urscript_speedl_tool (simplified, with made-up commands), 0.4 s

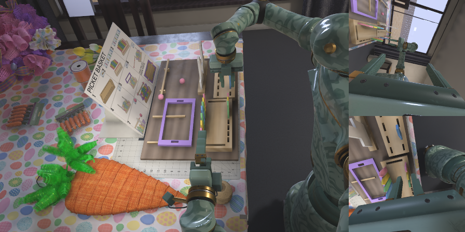R 56 849 886, 0 100 0, 99 0 -11, 24. L -37 707 502, 12 0 99, -1 -100 0, 110. Base. Camera 1011, -12 74 66, 99 16 0

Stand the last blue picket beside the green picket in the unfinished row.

right: speedl(in_tool([0.205, 0.012, 0.000, 0.01, 0.01, 0.02]), a=5)
right: rq_move(198)
left: speedl(in_tool([0.000, 0.000, 0.000, 0.00, 0.00, 0.00]), a=5)
left: rq_move(0)
set_base([0.000, 0.000, 0.000])
